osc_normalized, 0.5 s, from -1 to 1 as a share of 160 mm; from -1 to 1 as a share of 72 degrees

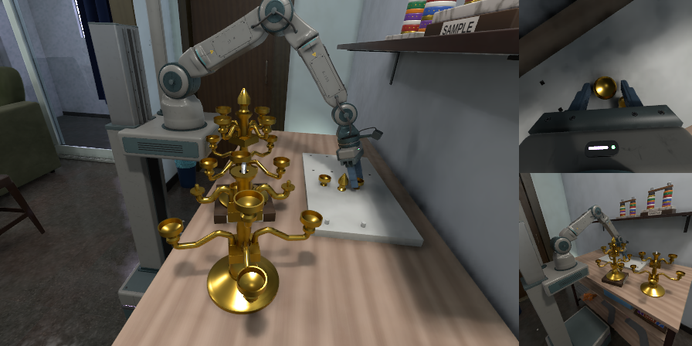R 689 -115 52, 33 -17 -93, -44 -90 0, 56. Base. Camera 439 -885 439, -9 89 -45, 99 12 3

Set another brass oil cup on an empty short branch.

[0.001, -0.001, -0.003, 0.005, -0.002, 0.000, 0.45, 0.000, 0.000, 0.000]
